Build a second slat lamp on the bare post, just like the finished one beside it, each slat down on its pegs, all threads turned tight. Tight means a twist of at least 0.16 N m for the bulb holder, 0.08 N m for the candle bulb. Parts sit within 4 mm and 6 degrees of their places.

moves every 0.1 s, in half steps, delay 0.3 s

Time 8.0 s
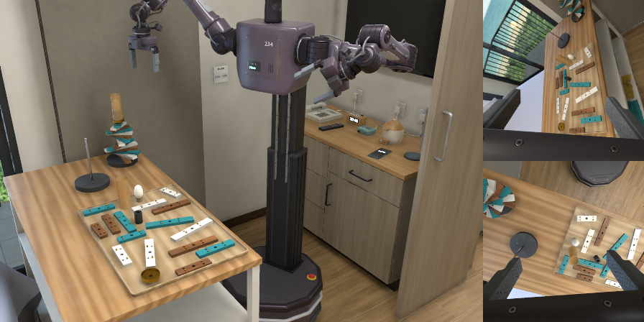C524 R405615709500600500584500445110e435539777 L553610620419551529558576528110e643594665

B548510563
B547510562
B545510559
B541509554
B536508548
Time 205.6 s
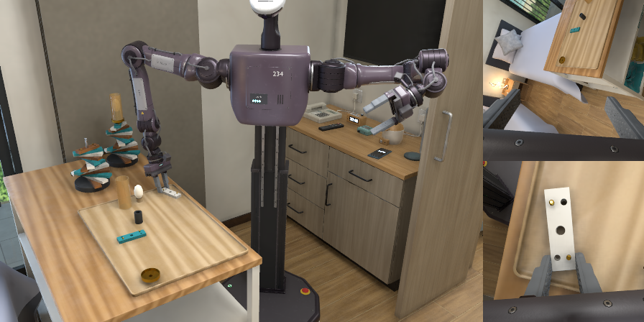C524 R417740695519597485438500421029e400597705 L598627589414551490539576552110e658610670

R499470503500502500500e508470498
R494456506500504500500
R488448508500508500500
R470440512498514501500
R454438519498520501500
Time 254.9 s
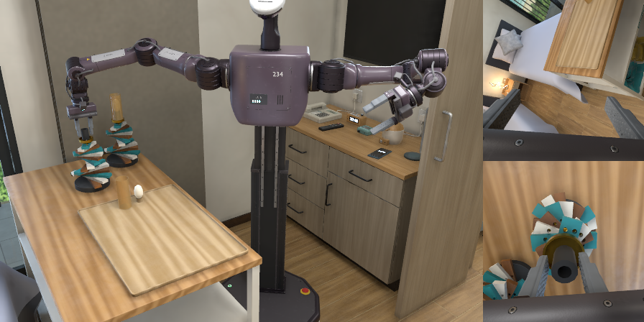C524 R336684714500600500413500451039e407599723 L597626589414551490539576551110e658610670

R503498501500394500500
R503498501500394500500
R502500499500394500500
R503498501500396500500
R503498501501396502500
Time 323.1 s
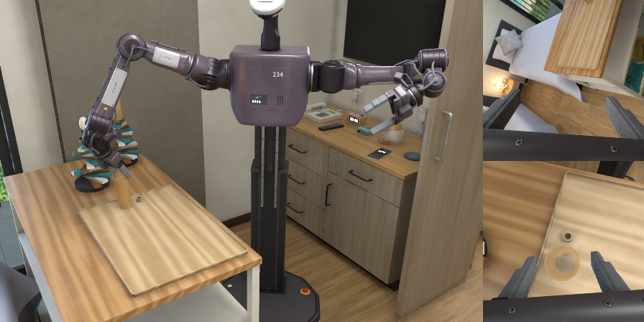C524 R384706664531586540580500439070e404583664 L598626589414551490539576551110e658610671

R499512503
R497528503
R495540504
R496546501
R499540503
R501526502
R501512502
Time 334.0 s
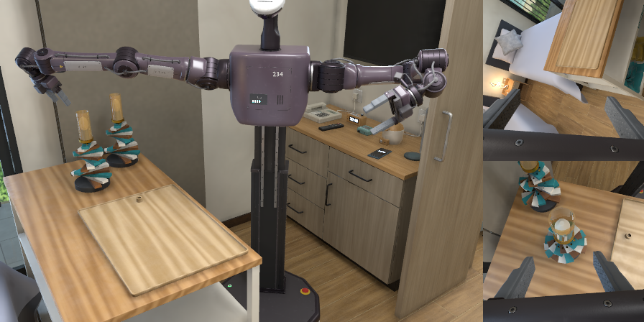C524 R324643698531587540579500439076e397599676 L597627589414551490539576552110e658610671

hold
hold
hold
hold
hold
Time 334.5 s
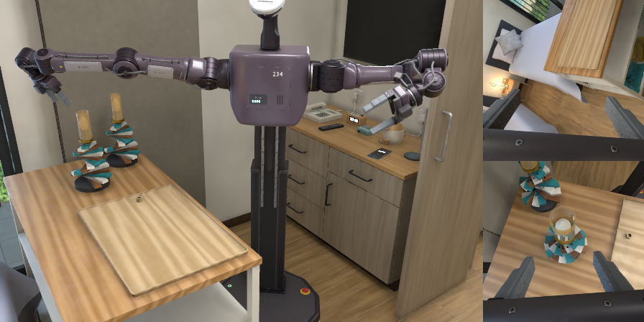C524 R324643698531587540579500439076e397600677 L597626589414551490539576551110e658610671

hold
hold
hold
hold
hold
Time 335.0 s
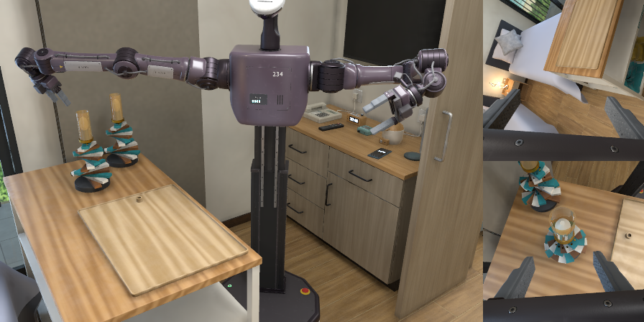C524 R324643698531587540579500439076e397599677 L597626589414551490539576551110e658610671

done
